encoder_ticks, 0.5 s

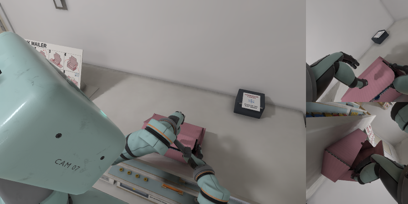R joints 10 47 -31 130 -5 -27 -22, 469 -154 92, 98 -7 -19, 9 99 7, 0, tips 13 34 103, 17 43 103, 3 47 105. L joints 55 -6 -46 112 39 -149 111, 445 -84 181, 34 0 -94, -94 1 -34, 44, tips 13 -11 105, 17 -68 105, 4 -68 105. Torso joints 214. Base. Camera 20 -184 691, 68 30 -67, 38 -92 -3
2157,2587,1698,3531,1989,1736,1797,0,13,34,103,17,43,103,3,47,105,2674,1977,1527,3322,2496,349,3307,44,13,-11,105,17,-68,105,4,-68,105,214,0,0,2048

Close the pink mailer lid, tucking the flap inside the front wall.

2160,2589,1696,3529,1993,1731,1797,0,17,53,95,16,24,91,3,46,104,2690,2005,1503,3314,2521,362,3343,44,13,-11,105,17,-68,105,4,-68,105,213,0,0,2048
